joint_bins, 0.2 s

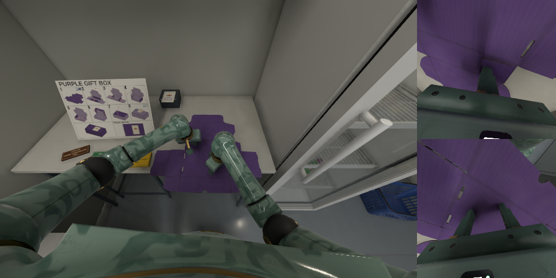R joints 21 -9 -33 86 48 -124 28, 408 -2 876, 7 8 -99, -76 64 0, 56. L joints 45 22 -57 79 62 -81 75, 535 117 885, 32 -17 -93, -7 98 -20, 0. Torso joints 435. Base. Head 5 52. Camera 109 7 1466, 62 6 -78, 9 -100 0

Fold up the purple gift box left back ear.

128 128 128 128 128 128 128 130 129 147 136 153 144 115 132 0 128 128 128 128 128 128
